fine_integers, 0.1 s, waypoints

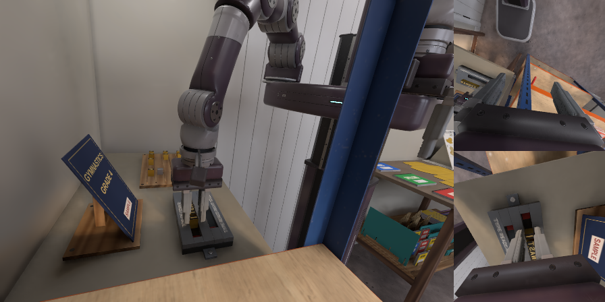R 479 -17 898, -1 0 -100, 95 -30 -1, 23. L 269 209 1111, 0 0 -100, 0 100 0, 94. Base. Camera 671 307 1166, -60 -74 -30, -79 60 11
47919,-1654,89816,-25343,-18547,129,2303,26924,20881,111077,0,31388,8,9400,0,0,0

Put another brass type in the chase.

47050,-3160,92299,-25285,-18504,223,2803,26907,20914,111074,1,31426,-12,9400,-6,0,-1
